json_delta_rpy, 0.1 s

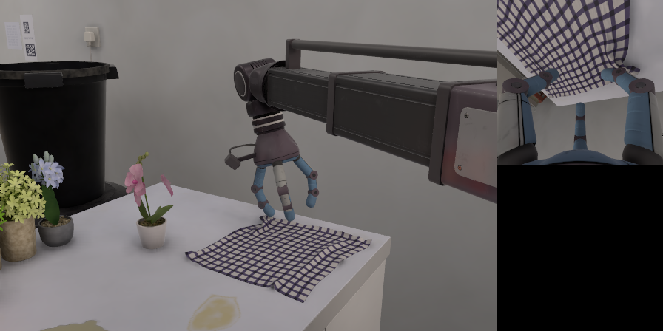R 759 128 1032, -21 -21 -96, 95 -28 -14, 73, tips 0 -45 147, 39 22 147, -39 23 146. Camera -77 369 1367, 94 -18 -28, -19 -98 0

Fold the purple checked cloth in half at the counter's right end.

{"arm": {"position": {"x": 0.6, "y": 0.0, "z": -7.3}}}
